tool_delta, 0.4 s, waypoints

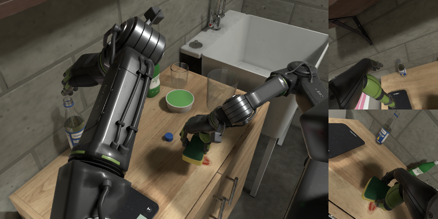R 97 716 621, 0 100 0, -88 0 48, 42, tips 14 12 125, 24 69 126, 7 69 126, -10 41 65, -21 39 58. L -135 390 493, -4 96 26, 92 14 -37, 96, tips 15 12 123, 21 -106 124, 4 -106 125, -13 -107 122, -28 -104 102. Camera 1598, 0 67 74, 100 0 0

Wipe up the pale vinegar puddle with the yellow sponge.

R405515500500499489485t500507500i500496499m500496499r500500500l500500500 L501482541513516483500
